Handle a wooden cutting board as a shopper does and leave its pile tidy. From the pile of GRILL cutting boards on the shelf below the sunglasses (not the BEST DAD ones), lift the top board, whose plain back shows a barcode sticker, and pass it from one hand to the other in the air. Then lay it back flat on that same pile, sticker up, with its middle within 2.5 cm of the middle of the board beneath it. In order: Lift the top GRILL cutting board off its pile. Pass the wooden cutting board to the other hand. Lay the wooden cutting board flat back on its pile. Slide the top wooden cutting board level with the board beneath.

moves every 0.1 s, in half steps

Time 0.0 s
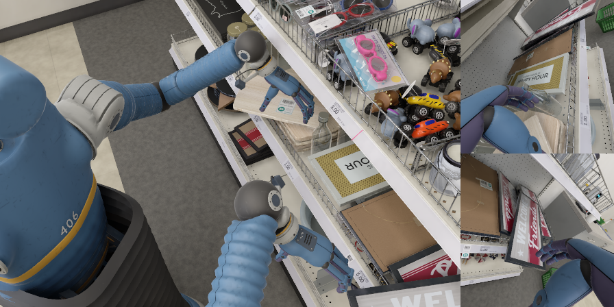C549 R521721349500600500592500461116t515473639i523611642m506611642r489611637e455681242 L518737482500600500408500539116t515527639i523389642m506389642r489389637e410758534

R497496500 L497496500
R494498505503502498500t500503501i500496500m500496500r500496500 L493496500t500497501i500504500m500504500r500504500
R486498515508508497500t500506502i500493500m500493500r500493500 L487498502t500494502i500507500m500507500r500507500
R474500532515518494500t500509502i500490500m500490500r500490500e511504514 L472502503498500501500t500491502i500510500m500510500r500510500
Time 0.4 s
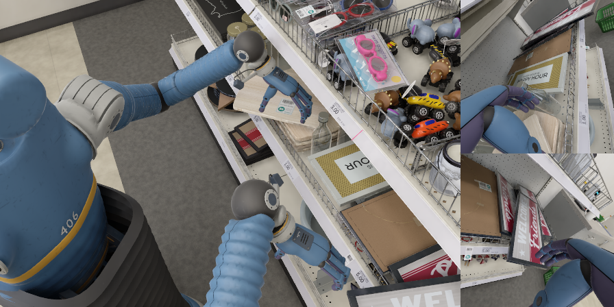C549 R519721352501600504590500457113t515477640i523605642m506606642r489606637e455682243 L516738483500600500408500539113t515522640i523394642m506394642r489394637e409758534

R461502551523526491500t500510501i500490500m500489500r500489500e515482521 L457508502494498502500t500490501i500511500m500511500r500511500
R450504570533534491500t500509503i500489500m500489500r500489500e520476527 L439518495484494509500t500491503i500511500m500511500r500511500
R444506586540540490500t500509501i500489500m500489500r500489500e527482537 L424528489473488517500t500491501i500511500m500511500r500511500
R445512593544542492500t500512501i500489500m500489500r500489500e532500551 L413540480459482525500t500489500i500511500m500511500r500511500
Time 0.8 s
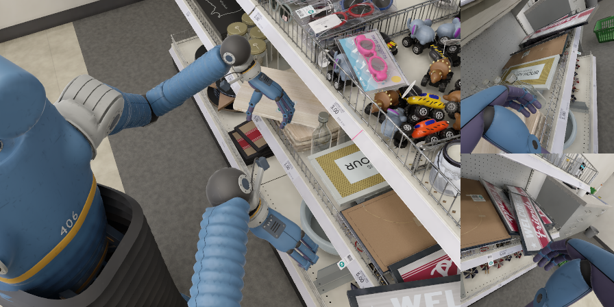C549 R509723369513595527576508436087t515490643i523591642m506592642r490592637e459678248 L502743480491598484406497533087t515510643i523409642m506408642r490408637e397765527

R450512597546542495500t500513500i500489500m500489500r500489500e532506551 L404544471449476532500t500488500i500511500m500511500r500511500
R454512599549542499500t500505499i500495500m500495500r500495500e533536558 L400540469443472537500t500495499i500505500m500505500r500505500
R458514601550540500500t500503500i500495500m500495500r500495500 L400532472443470540500t500496500i500505500m500505500r500505500
R466516602550538503500t500503498i500497500m500497500 L402522478444468542500t500496498m500503500
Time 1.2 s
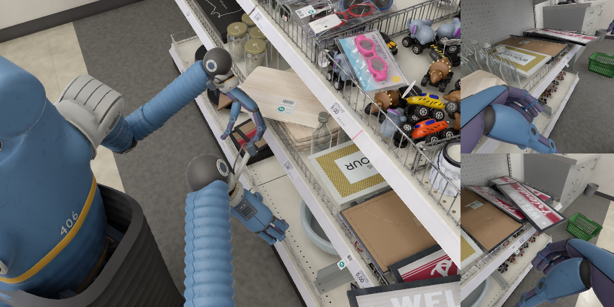C549 R501726392526581553554534423072t515496643i523583642m506583642r490584637e466686260 L480751472475578443403482517072t515504643i523417642m506417642r490416637e376779509

R473516605552536506500t500507499 L405510483445466543500t500493499
R477518607553532508500t500499500i500497500m500497500 L411500491447462542500t500499500i500503500m500502500
R480518607554530510500t500508502i500493499m500496499 L417492499449460542500t500493502i500507499m500504499
R485518608554526512500t500500499i500499500m500499500 L426484505451458544500t500499500i500499500m500501500e410500425
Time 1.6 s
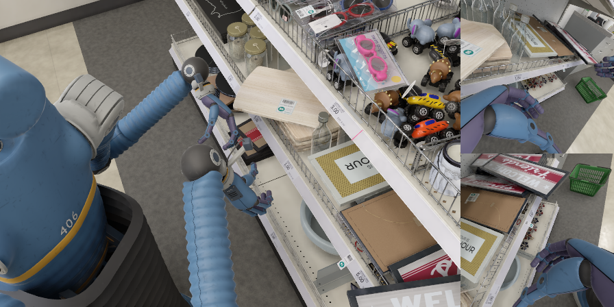C549 R497729416536558573532566432061t515502644i523577642m506579642r490582637e468709275 L462749468479541411410456501060t515497644i523423642m506421642r490418637e354783491

R491520609554524512500t500507501i500498500m500499500 L434480512453456545500i500498500m500499500e416494430
R498520608555520514500t500498499i500504500m500502500e495566561 L445478520455454543500e420486439
R501520609554516515500t500499500i500503500m500502500e508516544 L455478526458454544500e424480447
R507518604551512515500e513490538 L465480531461452541500e433478453
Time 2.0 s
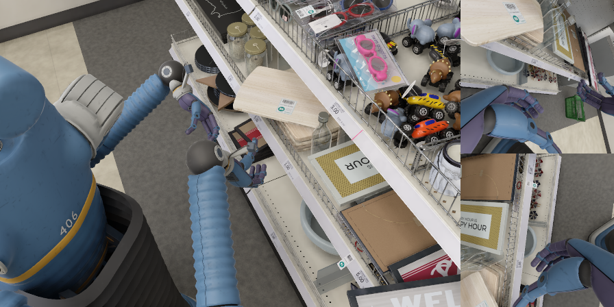C549 R497732441542531585515590460063t515502643i523580642m506581642r490582637e467724289 L453743472505506400430429492064t515498643i523419642m506419642r490418637e336780477

R509520600548510514500e512496536 L476486535467452539500
R511520592545506514500e498530544 L487492540470452537500e420446492
R511516582540504513500e481562549 L496498545472450536500e390402529
R511514569536502511500e476572548 L504504552473446535500e378370548
